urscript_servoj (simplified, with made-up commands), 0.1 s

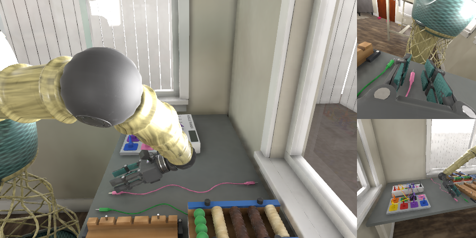R joints 111 49 32 109 -27 -88 43, 446 -276 57, -89 28 -36, 30 95 0, 36. Torso joints 586. Camera 391 -962 574, 34 85 -41, 93 -38 -2
servoj([1.9323, 0.8481, 0.5622, 1.9105, -0.4794, -1.5433, 0.7579])
rq_move(174)
set_torso([0.586])

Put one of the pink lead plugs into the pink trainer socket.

servoj([1.9308, 0.8452, 0.5611, 1.9107, -0.4847, -1.5343, 0.7562])
